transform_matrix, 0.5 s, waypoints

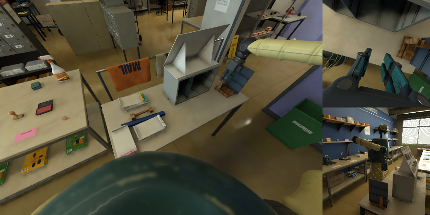R 837 -360 277, 8 7 -99, 60 -80 -1, 36. Base. Head 8 51. Camera 125 9 767, 62 8 -78, 14 -99 0
matrix: 0.797 0.599 0.079 0.837 0.595 -0.801 0.067 -0.360 0.103 -0.006 -0.995 0.277; gripper: 0.036
base: 0.000 0.000 0.000
head: 0.136 0.897

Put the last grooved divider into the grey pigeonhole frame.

matrix: 0.782 0.596 0.185 0.922 0.579 -0.803 0.138 -0.522 0.231 -0.001 -0.973 0.309
head: 0.138 0.897
